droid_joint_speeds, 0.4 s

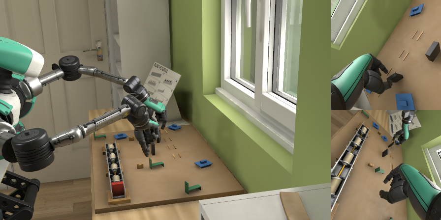R joints 109 59 -82 91 111 -66 -48, 604 -212 138, 16 -4 -99, 27 96 1, 11, tips 14 29 124, 16 66 125, 7 43 74, -10 41 65, -22 39 60. L joints 127 36 -115 83 81 -49 31, 702 160 90, 5 14 -99, -94 33 0, 11, tips 15 -28 124, 15 -66 126, 7 -43 74, -10 -40 66, -21 -39 60. Torso joints 119. Base. Camera 457 -1504 686, 16 94 -30, 98 -18 -4

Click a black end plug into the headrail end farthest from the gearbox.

[0.00, 0.00, 0.00, 0.00, 0.00, 0.00, 0.00, 0.88, 0.000, 0.000, 0.000, 0.000, 0.000, 0.000, 0.000, 0.000, 0.000, 0.000, 0.000, 0.000, 0.000, 0.000, 0.000, -0.08, -0.01, -0.02, 0.00, -0.09, 0.06, 0.06, 0.88, 0.000, 0.000, 0.000, 0.000, 0.000, 0.000, 0.000, 0.000, 0.000, 0.000, 0.000, 0.000, 0.000, 0.000, 0.000, 0.000, 0.000, 0.000, 0.000]
